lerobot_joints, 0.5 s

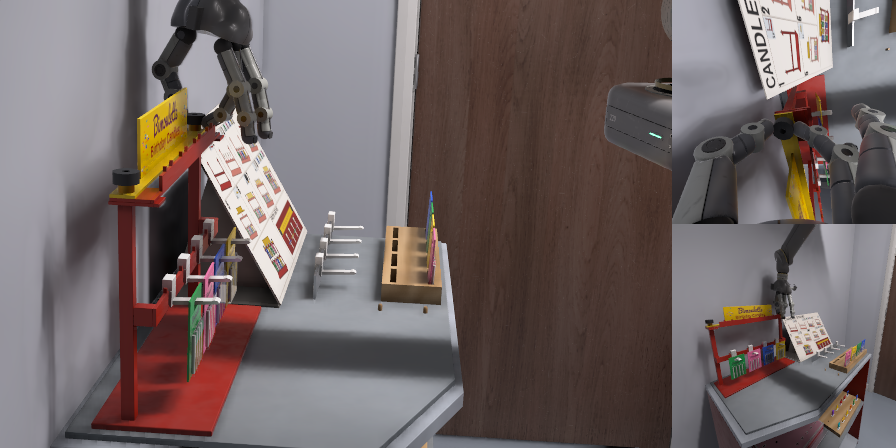R joints 20 42 0 79 -15 59 173, 715 -224 314, 16 -3 -99, -86 48 -16, 24, tips 0 -26 175, 30 97 175, 0 22 177, -30 99 175. Torso joints 923. Base. Camera 775 1271 564, -17 -95 -27, -99 17 4
{"j1.pos": 19.6, "j2.pos": 41.7, "j3.pos": 0.3, "j4.pos": 78.6, "j5.pos": -14.5, "j6.pos": 58.8, "j7.pos": 173.1, "grip.pos": 16, "thumb_x.pos": 0.0, "thumb_y.pos": -25.8, "thumb_z.pos": 175.3, "index_x.pos": 30.3, "index_y.pos": 96.8, "index_z.pos": 175.5, "middle_x.pos": 0.0, "middle_y.pos": 21.7, "middle_z.pos": 177.3, "ring_x.pos": -30.3, "ring_y.pos": 98.5, "ring_z.pos": 175.0, "t1.pos": 922.5, "forward.pos": 0.0, "left.pos": 0.0, "turn_left.pos": 0.0}

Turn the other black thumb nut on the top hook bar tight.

{"j1.pos": 18.0, "j2.pos": 41.4, "j3.pos": -1.9, "j4.pos": 79.1, "j5.pos": -12.7, "j6.pos": 58.1, "j7.pos": 163.7, "grip.pos": 20, "thumb_x.pos": 0.0, "thumb_y.pos": -30.3, "thumb_z.pos": 175.8, "index_x.pos": 30.3, "index_y.pos": 98.7, "index_z.pos": 174.5, "middle_x.pos": 0.0, "middle_y.pos": 25.5, "middle_z.pos": 177.7, "ring_x.pos": -30.3, "ring_y.pos": 98.7, "ring_z.pos": 174.9, "t1.pos": 921.9, "forward.pos": 0.1, "left.pos": 0.0, "turn_left.pos": 0.0}
